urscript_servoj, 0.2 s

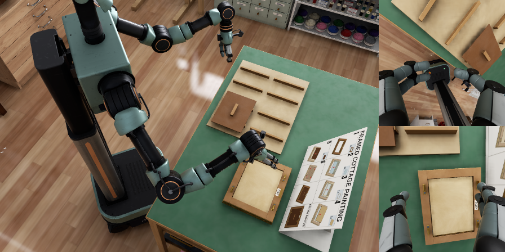R joints 9 49 100 56 -86 56, 518 -426 913, 31 15 -94, 66 -74 11, 126, tips 0 -74 145, 12 75 145, -12 75 146. L joints 47 -6 62 17 -110 90, 621 109 926, -6 -33 -94, -16 -93 33, 41, tips 0 30 129, 12 -29 131, -12 -29 131. Torso joints 722. Base. Camera 52 -947 2153, 18 52 -84, 94 -35 -2
servoj([0.1585, 0.8521, 1.7504, 0.9828, -1.5061, 0.9719]) # right
rq_move(0) # right
set_thumb([0.000, -0.074, 0.145]) # right
set_index([0.012, 0.075, 0.145]) # right
set_middle([-0.012, 0.075, 0.146]) # right
servoj([0.8193, -0.1008, 1.0775, 0.2886, -1.9159, 1.5713]) # left
rq_move(172) # left
set_thumb([0.000, 0.030, 0.129]) # left
set_index([0.012, -0.029, 0.131]) # left
set_middle([-0.012, -0.029, 0.131]) # left
set_torso([0.722])
set_base([0.000, 0.000, 0.0000])

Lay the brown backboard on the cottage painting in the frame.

servoj([0.2197, 0.6812, 1.7833, 0.8409, -1.5813, 0.9989]) # right
rq_move(15) # right
set_thumb([0.000, -0.070, 0.146]) # right
set_index([0.012, 0.065, 0.147]) # right
set_middle([-0.012, 0.064, 0.147]) # right
set_thumb([0.000, 0.029, 0.129]) # left
set_middle([-0.012, -0.028, 0.131]) # left
set_base([0.000, 0.000, 0.0004])
